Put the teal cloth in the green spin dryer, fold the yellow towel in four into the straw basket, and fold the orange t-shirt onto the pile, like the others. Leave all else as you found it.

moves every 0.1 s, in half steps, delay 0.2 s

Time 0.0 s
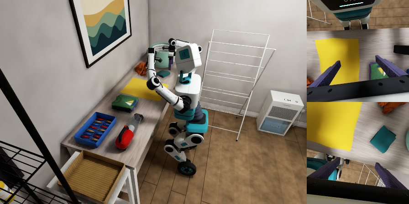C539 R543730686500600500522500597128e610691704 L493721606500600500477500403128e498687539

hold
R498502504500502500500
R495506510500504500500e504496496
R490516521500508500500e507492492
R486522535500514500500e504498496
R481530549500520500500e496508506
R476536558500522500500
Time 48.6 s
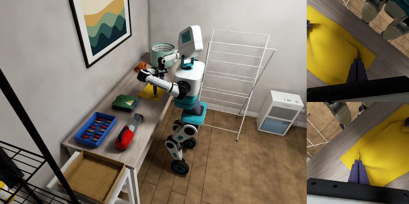C539 R519772667502600496408501460002e574711719 L502772617505600502542500409002e479677549

hold
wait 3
R500498500
hold
hold
hold
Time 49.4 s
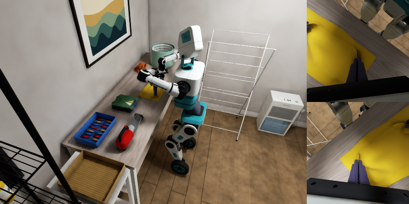C539 R520772667503600496409501459002e574711719 L502772617505600502541500409002e479677549

R504502500 L502502498
R506502498 L504504496
R510504497 L508506495
R512506497 L512506495
R514508497 L515506493
R514506497 L515506493
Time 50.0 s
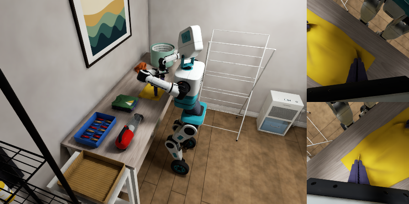C539 R522773667502600496409501459002e576711720 L504773616505600502541500409002e479678549

R512506497 L510504495
R508504497 L508504497
hold
R502500500
hold
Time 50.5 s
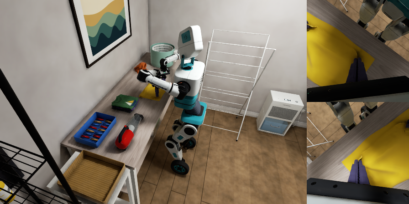C539 R524774666502600496409501459002e577712720 L507774615505600502541500409002e479677549

hold
R500496502500500500517 L500496498500500500518
R502492500500500500533 L500490498500500500533
R504482500 L502482498
R504474498500500500533e504484504 L504476498500500500538
R502472498 L504472498
R504470498500500500505 L504470498500500500504
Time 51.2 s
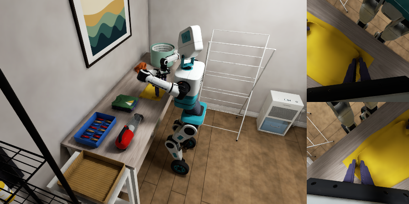C539 R525772666502600496409501459038e578710720 L507772615505600502541500409034e479676548

R504470498 L506468498
R504470498500500500504 L506470498498500500504
R506472496 L504472498
R506474498 L504474498500500500500
R502480498 L504480498
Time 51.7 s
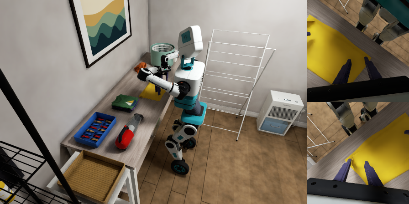C539 R526763666502600496409500459048e578707720 L508763614505600502541500409048e480672546

R502486500 L502488500
R500494500 L500494500
R500498500500500500505 L500498500500500500505
L500500500
hold
